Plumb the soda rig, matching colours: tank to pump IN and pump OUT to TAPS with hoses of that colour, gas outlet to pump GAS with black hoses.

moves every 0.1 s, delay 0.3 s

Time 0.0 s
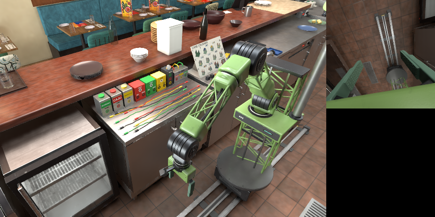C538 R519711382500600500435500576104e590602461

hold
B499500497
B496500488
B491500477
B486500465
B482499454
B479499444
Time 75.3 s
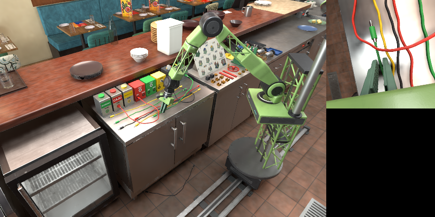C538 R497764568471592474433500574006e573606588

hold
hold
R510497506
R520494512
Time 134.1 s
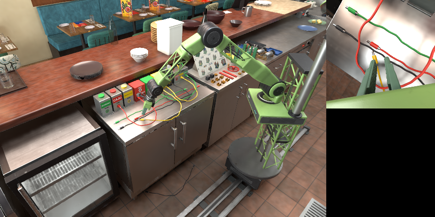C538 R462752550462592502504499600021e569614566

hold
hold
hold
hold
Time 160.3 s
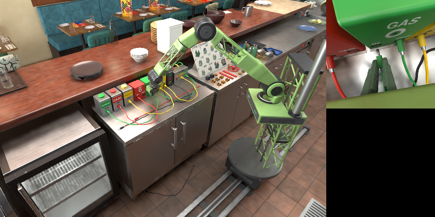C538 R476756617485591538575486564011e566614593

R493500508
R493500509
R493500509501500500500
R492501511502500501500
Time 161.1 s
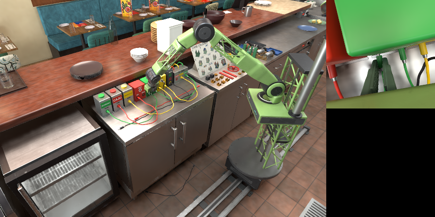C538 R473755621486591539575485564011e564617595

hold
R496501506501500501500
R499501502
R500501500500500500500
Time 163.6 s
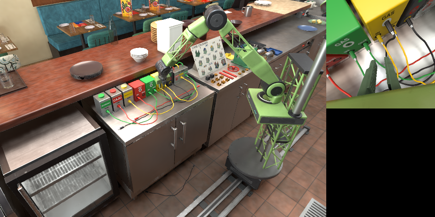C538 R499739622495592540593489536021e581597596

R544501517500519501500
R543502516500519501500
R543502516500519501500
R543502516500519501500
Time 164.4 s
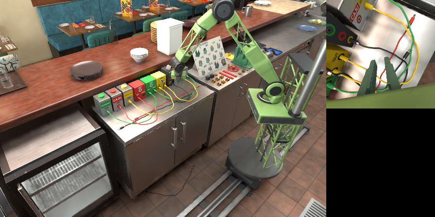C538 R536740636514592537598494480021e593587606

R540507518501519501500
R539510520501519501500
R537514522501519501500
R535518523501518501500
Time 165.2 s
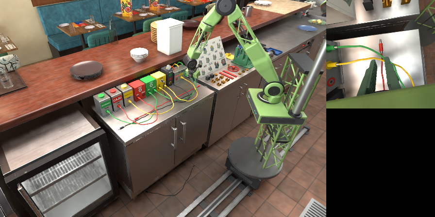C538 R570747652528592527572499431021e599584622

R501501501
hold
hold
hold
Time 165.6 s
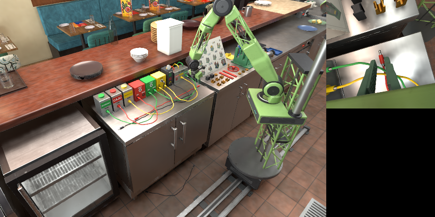C538 R576752657531592524562500422021e598587628

hold
hold
R507502505
R513506510
R512514510
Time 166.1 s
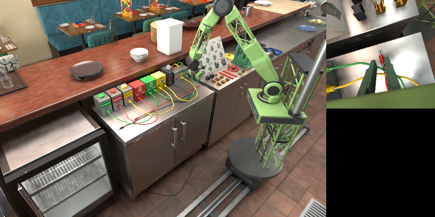C538 R576752657531592524563500422021e598587628

R507520507
R503521503
R502518501
R500512499
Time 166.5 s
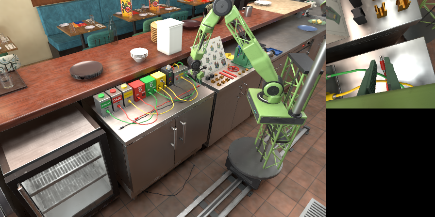C538 R580755660531592524563500422021e597588632

R499508499
R494503496
R490501492
R488500490
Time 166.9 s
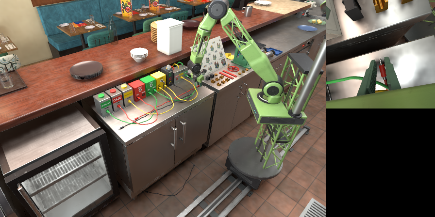C538 R581763661531592524563500422021e592593635

R489500492
R493500495
hold
hold
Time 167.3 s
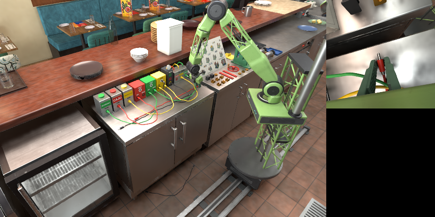C538 R578763658531592525563500422021e590595632

hold
R500501500500500500479
hold
R500501500
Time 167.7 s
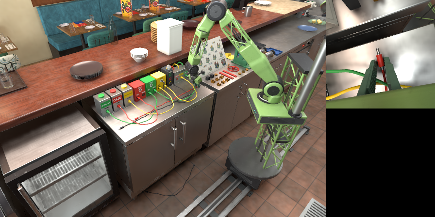C538 R576764657531592524563500422021e589595631

hold
hold
hold
hold
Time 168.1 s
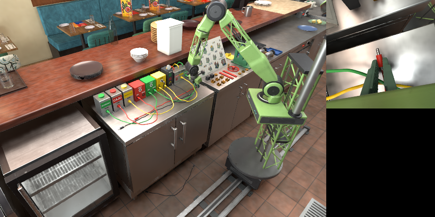C538 R576764657531592524563500422012e589595631

R500487500
R500473500
R503462499500499500500
R507459499499497500500
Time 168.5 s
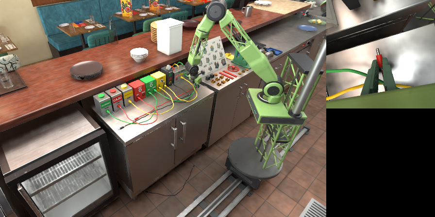C538 R576764657531592524563500422011e589595631

R515454497499493499500
R521451496499490499500
R524450495498489498500
R525450495498489498500
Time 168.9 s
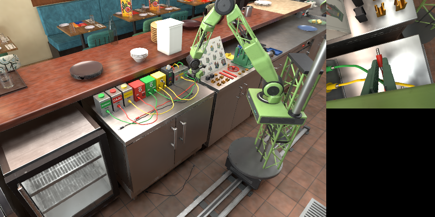C538 R578747657530592525565499424011e600585628

R525450495499489498500
R524451495499489498500
R524451495499489498500
R524450495499489498500
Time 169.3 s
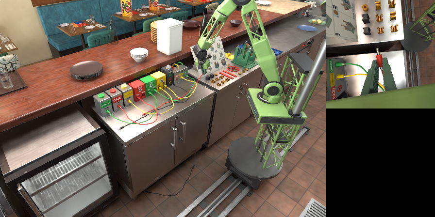C538 R588726655527592528577497436011e623569620

R524450494499488497500
R522451492498487497500
R516455488498484497500
R510461483499482497500
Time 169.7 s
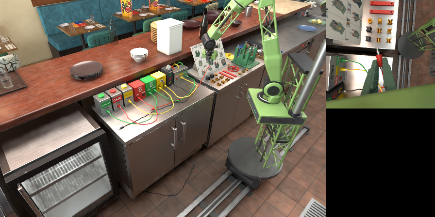C538 R599705653525592531586494450011e648557612

R500472479499481496500
R491483476499481496500
R483495475499481496500
R478503473499481496500
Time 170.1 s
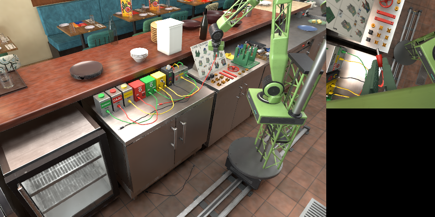C538 R605686647520592535596489472011e671550603

R473511475500482497500
R469516479500482497500
R466522487500481497500
R464528495500481497500
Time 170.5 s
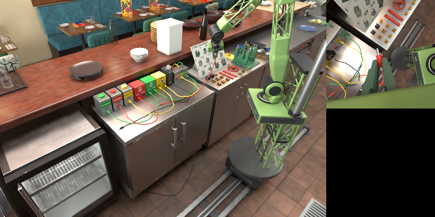C538 R597685636516591539599483500011e673550599

R463534504500482497500
R462537510500483497500
R464539516501485498500
R466539521501486499500
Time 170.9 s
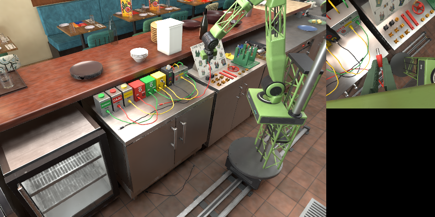C538 R583695631509590543594478527011e658553598

R468540523501488499500
R469540523501489499500
R469541524501490499500
R471541525501492499500
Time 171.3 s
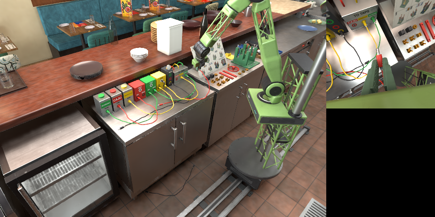C538 R567712638503589545585474546011e636561601

R472541526501493500500
R473542526501494500500
R475542526501496500500
R475542526501497500500
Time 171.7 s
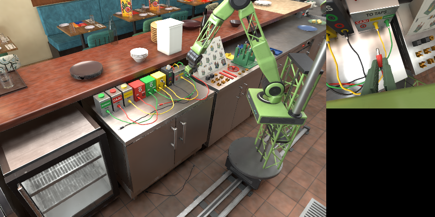C538 R554729648499589546577471557011e615572608

R477536526
R479528525500498501500
R483519522
R486512517
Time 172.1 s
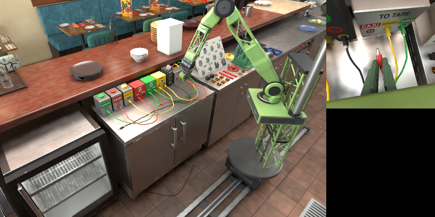C538 R544747659496588547573470561011e596585617

R492506509
R497501503
hold
hold
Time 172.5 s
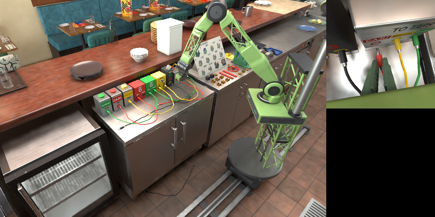C538 R537755667495588547573471562011e588594624

hold
hold
hold
hold
R499500502
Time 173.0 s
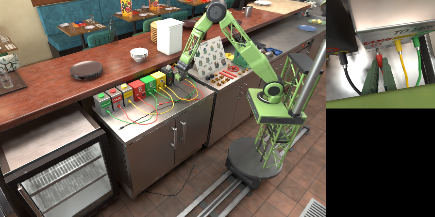C538 R536755668495588547573471562011e587595625

R497500504
R495500506
R494499508
R493500509
R493500509501500500500
R493501510
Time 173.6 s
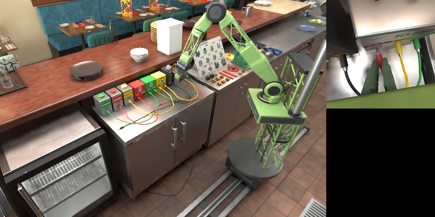C538 R535755669495588547573471562011e587595626

R493501510502500501500
R493501511502500502500
R492501512
R493501511502500502500
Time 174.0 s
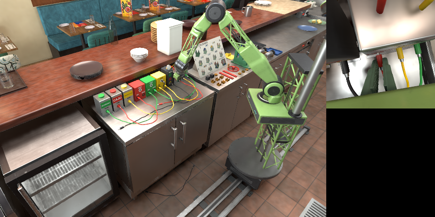C538 R533755671496588547572470562011e586596627

hold
R496500506501500501500
R498500502501500500500
R500500500500500500500
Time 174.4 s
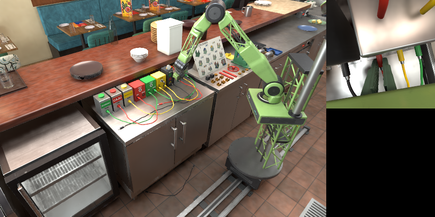C538 R532755672495588547573471562011e586597628

R501500500
R501500500
hold
hold
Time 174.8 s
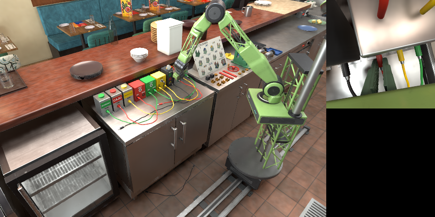C538 R532755672495588547573471562011e586596628

R501500500500501499510
R501500499500500499509
R501500499500500500500
R501500500
hold
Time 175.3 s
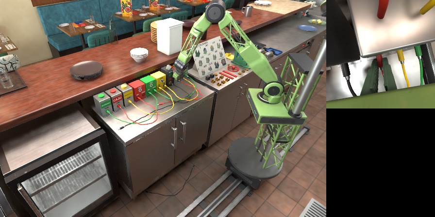C538 R532755672496588547573470562017e586596628

hold
R500494496
R500483488499499500500
R500478476496496500500
R499482464492491500500
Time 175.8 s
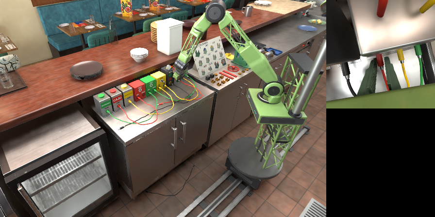C538 R533755672495588547573471562021e586596627

R497490457489487500500
R496495455488485500500
R495498457488484499500
R494499459490485498500
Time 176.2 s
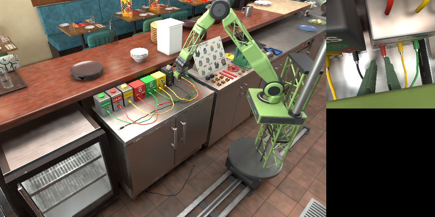C538 R532748663492591542568474568021e592590622

R493499461491485497500
R490500460492484497500
R488501459493482498500
R486502458493482499500
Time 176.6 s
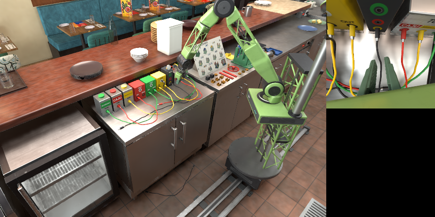C538 R531746644487596525551486585021e596585617

R483502459493481499500
R480503460493481500500
R479503461493481502500
R477504464494481504500
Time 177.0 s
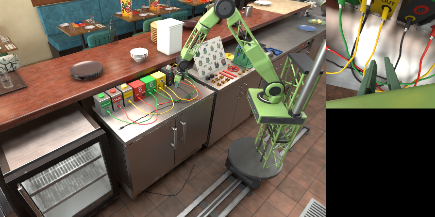C538 R526746627485598511528494596021e595585611

R475504467495482505500
R472505470497483507500
R470506473498484508500
R469506478499485509500
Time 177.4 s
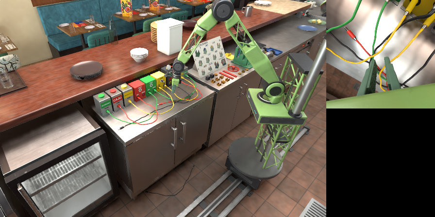C538 R517747610482598498501503600021e591588606

R470507481500486509500
R472507484500488509500
R476505487500490508500
R482504492500493506500
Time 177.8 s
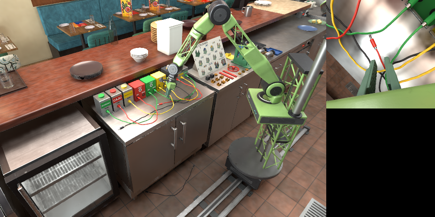C538 R504750599473596489477504597021e585593602

R490501495500496503500
hold
R500499500
hold
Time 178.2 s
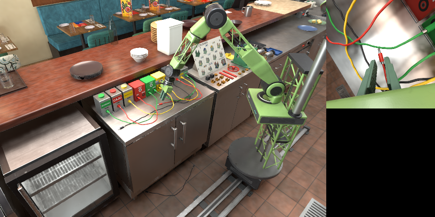C538 R495752593465593485462501593021e581598600

hold
hold
hold
R500511500
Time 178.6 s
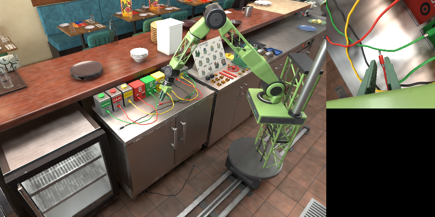C538 R494752593465592485461501592021e580598600

R500521499
R499525499500501500500
R500521500
R500514500
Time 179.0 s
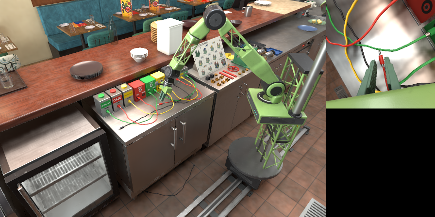C538 R494755593465592485461501592021e579599600

R500509500
hold
hold
hold
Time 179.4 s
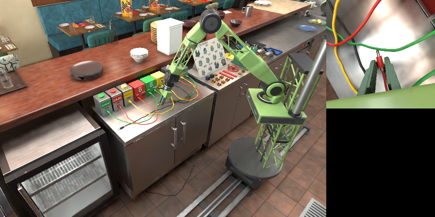C538 R493763593464592485462500592021e574604600

R500501500500500501479
hold
hold
hold
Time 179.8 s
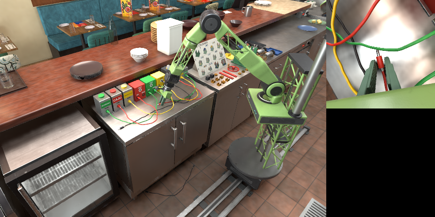C538 R494764593464592485462500592021e574605600

hold
hold
R500487500
R500473500500501500500
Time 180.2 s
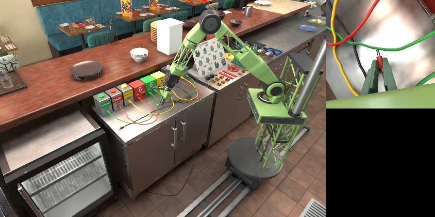C538 R494764593464592485462500592012e574605600

R499467501500504500500
R495471502500507499500
R493475502500509499500
R493480502500510500500
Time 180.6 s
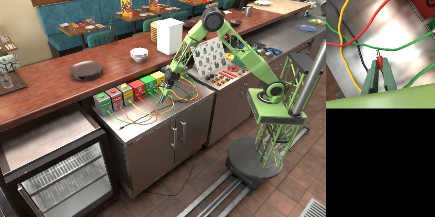C538 R494756593463592485463500593012e577601600

R493486503500511500500
R492490504500511500500
R493489503501511500500
R493489503501511500500
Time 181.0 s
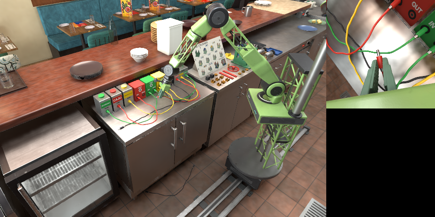C538 R491747594462592490476500597012e583595598

R492490503500512500500
R492491504500512500500
R492492503500512500500
R492493503500513500500
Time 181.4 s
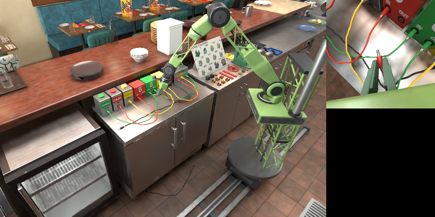C538 R488742595461592497492500600012e584594596

R492494504500514500500
R490496504500515500500
R489499504500517500500
R488504505500519500500
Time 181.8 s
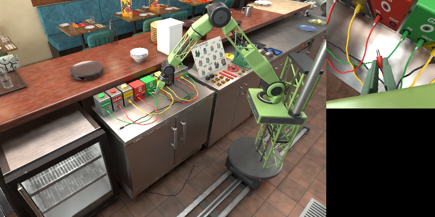C538 R484739596461592504510500599012e585593594

R487506505500520500500
R487511505500520500500
R487516505501520500500
R487518505501520501500
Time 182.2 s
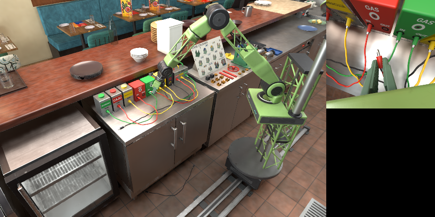C538 R479739598464592513535500594012e582596592

R487520505500520501500
R486520508500519500500
R483522512500516500500
R483519515500511500500
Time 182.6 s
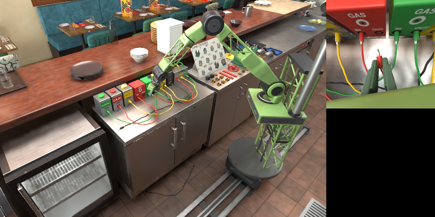C538 R474746600469592524561500579012e575604589

R485514516
R491507511500502500500
hold
hold
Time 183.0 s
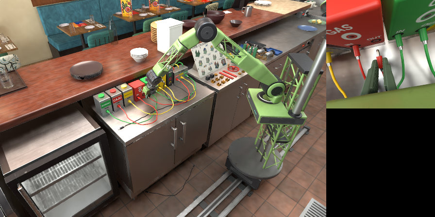C538 R467754606475592530576500565012e566614589

hold
hold
hold
hold
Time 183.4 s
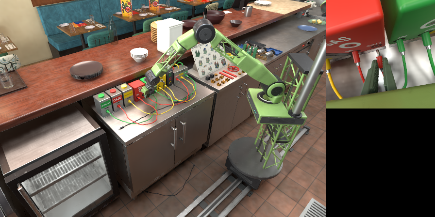C538 R465755607475592530576500565012e564616591

R498500502
R496501504
R494501507
R494500508
R493499509500500501500
R492500510
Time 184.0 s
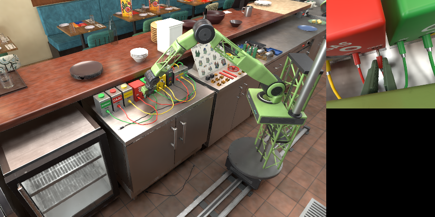C538 R464756609475592530576500565012e564617591

R492500512501500502500
R492500512
R492501513502500502500
R491501514
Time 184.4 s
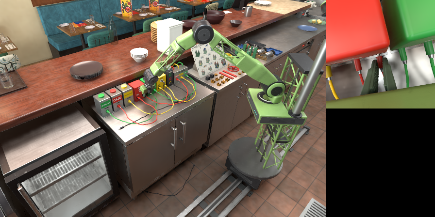C538 R462756611475592530576500565012e563618593

R493501512502501502500
hold
R495500507502500502500
R498500502501500501500
